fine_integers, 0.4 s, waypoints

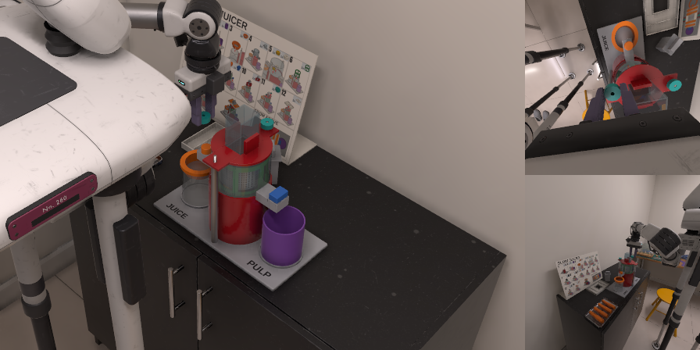R 505 51 326, 1 0 -100, 100 -1 1, 27. Base. Camera -380 -844 1267, 58 48 -66, 67 -74 5
50470,5099,32650,22356,22043,119,2732,0,0,0

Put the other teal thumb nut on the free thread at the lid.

48678,-25,29746,19286,24768,-67,2140,-57,-21,2
